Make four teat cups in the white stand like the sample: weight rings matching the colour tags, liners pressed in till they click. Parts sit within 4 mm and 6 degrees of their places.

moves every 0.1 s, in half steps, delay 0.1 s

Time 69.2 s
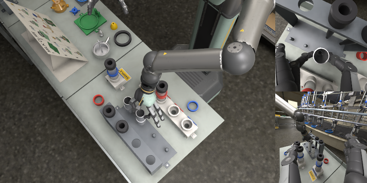C568 R458712427505508400402479494126t500425645i523574647m500574647r477574647e485760539 L488771334478588458411500546033t500526644i523404635m500475646r477404635e567672347

L541464500500524500500t500480493i500507504m500532486
L552474501500530500500m500532487
L558480502500534500500i500505503m500531487r500502501
L558480502500536500500t500481493i500507504r500502501
L557480503500534500500r500503502
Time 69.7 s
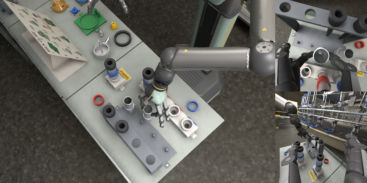C568 R458712427505508400402479494126t500425645i523574647m500574647r477574647e485760539 L499761334469588464424500565033t500526644i523413641m500475646r477412640e586666342

L555480504500532500500i500504502r500503502
L549482503500528500500
L540486501500520500500i500502501r500501500
L524490501500510500500
L510494502
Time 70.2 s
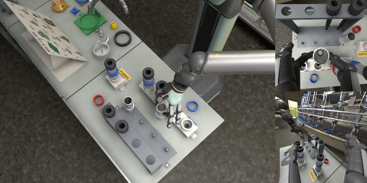C568 R458712427505508400403479494126t500425645i523574647m500574647r477574647e485760539 L512757335460588473445500583033t500526644i523419644m500475646r477415643e609668341

L503496503502500499500i500501500r500503501
hold
Li500501500r500505502
L509496505i500501500r500505502e501494502
L523496515e513496503
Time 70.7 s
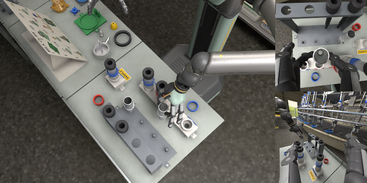C568 R458712427505508400402479494126t500425645i523574647m500574647r477574647e485760539 L513757335461588475446500584033t500526644i523421645m500475646r477418643e611668341

L544500529e535514502
L565502542e559532503
L564508541e553530505
L546516527
L521520514
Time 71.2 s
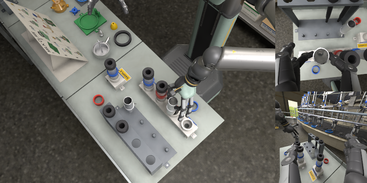C568 R458712427505508400403479494126t500425645i523574647m500574647r477574647e485760539 L524757341460588475446500584033t500526644i523422645m500475646r477422645e622672342

L505524506
L501530504
L501534504
L503532503t500490497m500517495
L503516503t500499500m500501500
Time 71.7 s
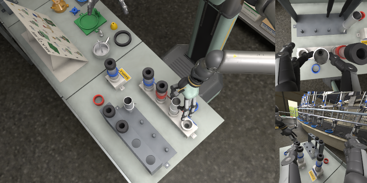C568 R457713427505508400402479494126t500425645i523574647m500574647r477574647e485760539 L528766344461588475446500584033t500526644i523422645m500475646r477422645e623676342

L501504502t500501500m500499500
hold
Lt500501500m500500499
Lt500501500
Lt500505500i500498499m500496500r500498499
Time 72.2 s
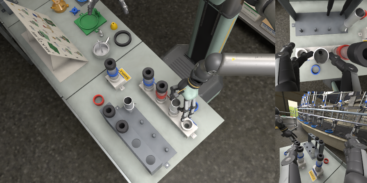C568 R458712427505508400402479494126t500425645i523574647m500574647r477574647e485760539 L528768344460588475446500584038t500528645i523422645m500472647r477422645e623677341

Lt500508500i500488494m500493500r500488494
Li500483491m500494500r500483491
L501498504t500504500i500486492m500497500r500486492
Li500487491r500487491
Li500491493r500491493
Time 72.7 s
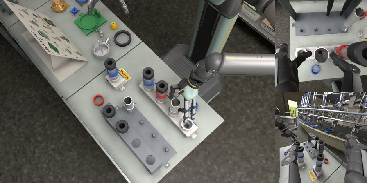C568 R458712427505508400402479494126t500425645i523574647m500574647r477574647e485760539 L528768344460588475446500584051t500535645i523407637m500466647r477407637e623677341

Li500493494r500493494
hold
L501496502t500502500i500498498m500498500r500498498
L507482505t500506500i500496497m500495500r500496496
L509464508498502501500m500494500r500496496
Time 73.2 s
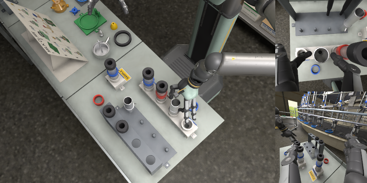C568 R458712427505508400402479494126t500425645i523574647m500574647r477574647e485760539 L528768344461588475446500584052t500536645i523400632m500466647r477401632e622677341

L510434515498504501500i500497497
L505410522500508500500i500499499r500497498e510464510
L483402530500510500500e488450505
L458406534498510501500r500497497e459444500
L432422537498512501500e433442498
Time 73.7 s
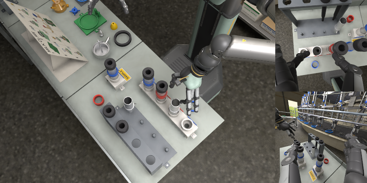C568 R458712427505508400403479494126t500425645i523574647m500574647r477574647e485760539 L527748350458588477451500587062t500541645i523397629m500461646r477399630e626670343

L415436538500514500500r500499499
L405452539500514500500
L401466537498514501500
L397480535500516503500
L397488532500516503500e405480513
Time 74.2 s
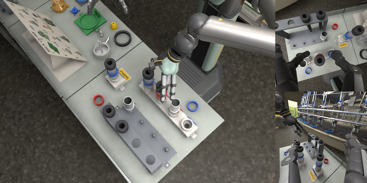C568 R458712427505508400402479494126t500425645i523574647m500574647r477574647e485760539 L502734359455587481463501593062t500541645i523397629m500461646r477397629e603657343

L398500530500516503500e403488517
L396506528500516503500
L396516528500516503500
L397524525500516503500
L398534521500516503500
